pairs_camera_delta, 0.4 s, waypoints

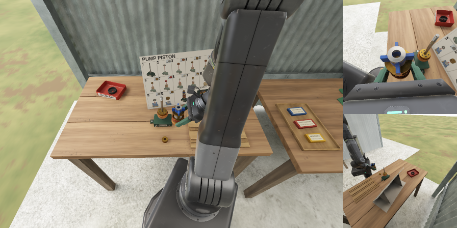R 31 20 692, -70 46 54, -3 -78 63, 56. Base. Head 26 51. Camera 1544, 0 -63 -78

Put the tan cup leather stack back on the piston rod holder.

position x=-41 y=-84 z=-17 rotation rx=+0.0 ry=-0.3 rz=+0.2 grip=-10 | base forward=+0 left=+0 turn_left=+0.0
